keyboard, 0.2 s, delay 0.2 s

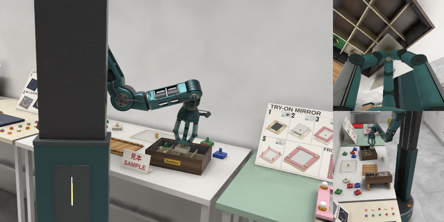R 98 417 1239, -10 100 3, -14 1 -99, 7, tips 0 -12 152, 10 6 152, -11 6 152. Base. Camera 538, 1 23 97, 100 -6 0

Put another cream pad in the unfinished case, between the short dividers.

> a1 f12 s2 x7
